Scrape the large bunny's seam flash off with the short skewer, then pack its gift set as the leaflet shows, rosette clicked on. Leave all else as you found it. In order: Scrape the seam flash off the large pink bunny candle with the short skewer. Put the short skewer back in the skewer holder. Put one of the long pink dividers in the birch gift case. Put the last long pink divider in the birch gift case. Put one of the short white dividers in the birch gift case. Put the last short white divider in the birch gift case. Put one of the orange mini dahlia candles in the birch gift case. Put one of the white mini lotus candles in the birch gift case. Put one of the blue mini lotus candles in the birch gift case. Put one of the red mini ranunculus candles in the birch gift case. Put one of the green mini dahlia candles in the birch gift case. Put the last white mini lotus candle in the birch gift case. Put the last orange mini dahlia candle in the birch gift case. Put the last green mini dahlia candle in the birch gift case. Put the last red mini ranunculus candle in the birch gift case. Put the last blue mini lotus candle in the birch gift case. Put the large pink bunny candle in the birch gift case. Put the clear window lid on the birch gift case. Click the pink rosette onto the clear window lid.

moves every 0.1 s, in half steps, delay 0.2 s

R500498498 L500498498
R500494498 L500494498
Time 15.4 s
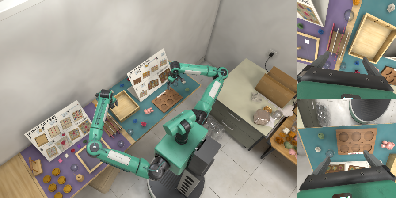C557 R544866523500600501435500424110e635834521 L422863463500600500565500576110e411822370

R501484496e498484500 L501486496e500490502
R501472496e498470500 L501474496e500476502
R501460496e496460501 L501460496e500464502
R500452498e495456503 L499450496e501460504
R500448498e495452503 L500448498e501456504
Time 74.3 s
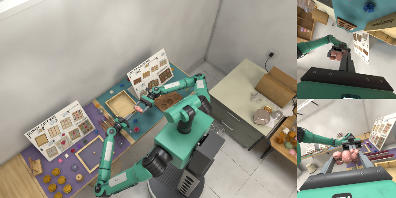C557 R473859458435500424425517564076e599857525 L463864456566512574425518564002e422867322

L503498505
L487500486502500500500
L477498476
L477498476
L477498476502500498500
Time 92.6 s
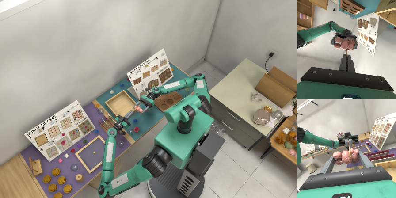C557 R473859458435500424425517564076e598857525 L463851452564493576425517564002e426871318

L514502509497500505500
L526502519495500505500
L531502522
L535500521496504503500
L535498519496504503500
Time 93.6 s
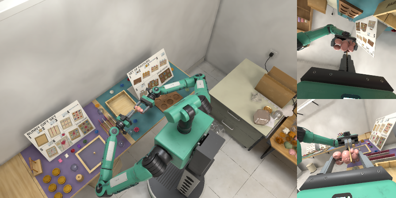C557 R473859457436500423424517563076e598857525 L466851454563500578423517562002e423867319

L491500465495506503500
L506500480
L525500501495508503500
L533500513496508503500
L541502518496510503500
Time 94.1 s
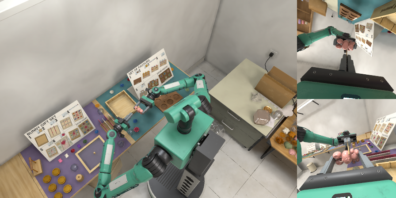C557 R474859458436500423424517563076e599857525 L463851449562504578422517561002e422864315

L543502520496510503500
L528502517495506503500
L514500499
L494500481496502503500
L484500471497500505500
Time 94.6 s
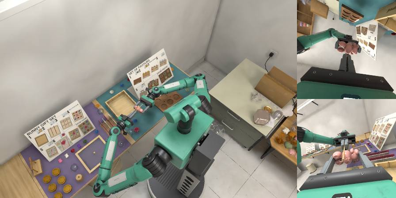C557 R473859458436500424425517563076e598857525 L470852454566507575425518564002e420863321

L482502471496500503500
L482504471496502503500
L486504474496502503500e497484476
L500504490495502503500
L516502509496502503500
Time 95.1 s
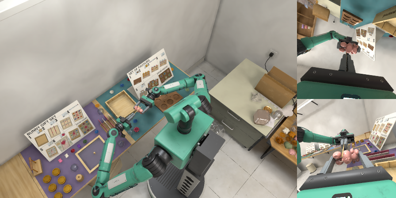C557 R473859458436500424425517563076e598857525 L466853447566510575425517564002e420860314

L525502521
L523502524
L515500513498498502500
hold
hold
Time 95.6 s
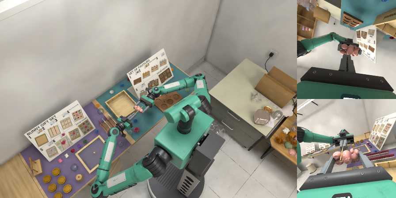C557 R473859458436500424425517563076e599857525 L470854450566513574425517564002e418859319

L502500500500500500500
L504500501
L510500510
L515498513
L497488496500500500500
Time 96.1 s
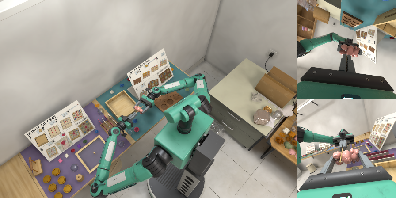C557 R473859458436500424425517563076e599857525 L470854451566513574425517564002e418859320

L472476471
L458480454
L458490447
L459498449
L462502455
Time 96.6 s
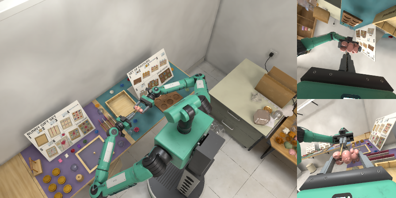C557 R473859458436500424425517563076e598857525 L464850444566513574425517563002e418856311

L474516475
L485532495
L488552511
L486564513
L488558511
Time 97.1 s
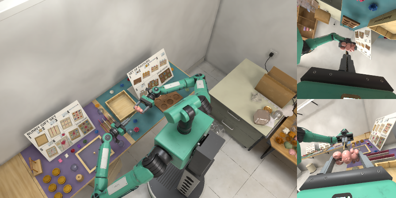C557 R473859458435500424425517564076e598857525 L457855439566513574425517564002e422858306

L493542506
L496520503
hold
L502498500
hold
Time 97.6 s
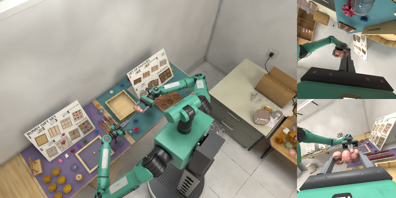C557 R473859458436500424425517563076e598857525 L455867441566513574425518564002e424863307

L504498501502500500500
L513498514504500497500
L524496526505498497500
L529496533504498497500
L531496532e493510536
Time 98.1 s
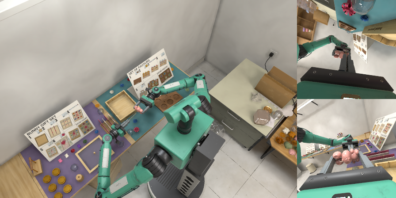C557 R473859458435500424425517564076e598857525 L458866445566510575425517564002e425865310

L527490531502500498500e491508537
L525484530504500497500e497510533
L522486528505498497500e503516532
L520490528505498497500
L518494527505498495500
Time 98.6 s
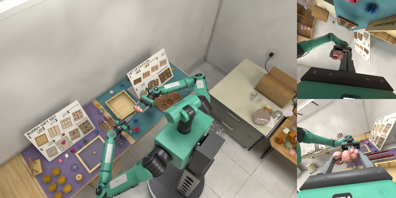C557 R473859458435500424425517564076e598857525 L464864453566507575425517564002e424868318

L515492523505498495500
L503492505505498497500
L489492488505500497500
L481492475505500495500
L478494472505500495500
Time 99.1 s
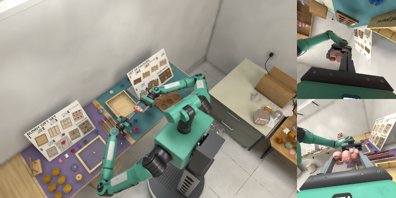C557 R473859458436500423425517563076e598857525 L464863456565502576425517564002e425871321

L478494474
L479494478505500497500
L493494495505500497500
L507496515
L518496527503498495500
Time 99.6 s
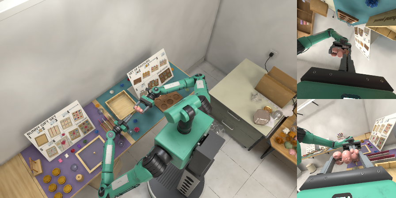C557 R473859458435499424425517564076e598857525 L460863451565499576425517564002e427872316

L521496530505498495500
L519496531
L514496528504498497500
L500494510505496497500
L484494491505496497500
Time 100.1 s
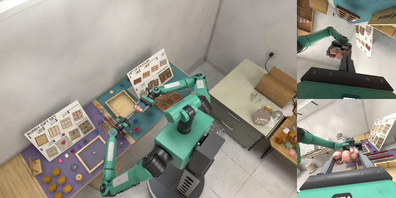C557 R473859459435500424425516564076e599857525 L465863459565495576426518565002e428876324

L473494479505496497500
L470492476
L473494477504496497500
L472496475505496495500
L478506472
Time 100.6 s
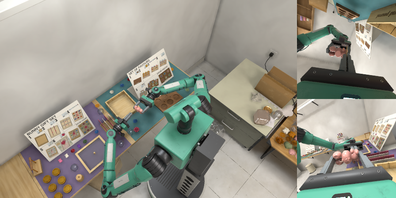C557 R473859458436500424425517563076e598857525 L459862454563492577425517564002e431877319

L475512470500500500500
L472508465e498484470
L469500459
L474486463
L481470467
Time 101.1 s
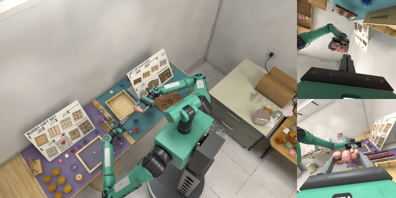C557 R473859458435500424425517564076e598857525 L451863446563491577425517563002e432875311

L482454463
L481446457
L482452461e496480472
L488464472e505498485
L495482485e507506496
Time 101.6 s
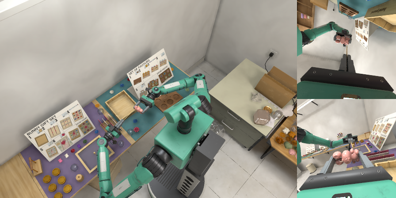C557 R473859458436500424425517563076e598857525 L445852435563491577425517563002e430868302

hold
L502498500
hold
hold
hold
L522502497
